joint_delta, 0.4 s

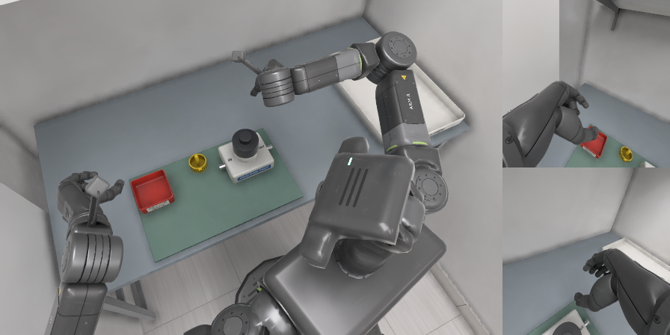R joints 105 39 -86 117 -122 115 -38, 491 -187 1150, 45 11 -88, 39 -92 8, 49, tips 16 19 124, 21 81 126, 4 84 125, -12 83 122, -27 85 110. L joints 60 75 -18 134 69 -82 100, 420 272 1241, 48 -57 -66, -81 -58 -10, 27, tips 15 -16 125, 15 -72 126, 6 -43 74, -10 -40 66, -21 -39 60. Torso joints 323. Base. Camera 3 218 1825, 38 -30 -88, -62 -79 0

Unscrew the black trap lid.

R660294232224888511777505t499494500i500500499m500497500r500499500l500499500 L472378398443481547357495t500493500i500502500m500499500r500501500l500500500
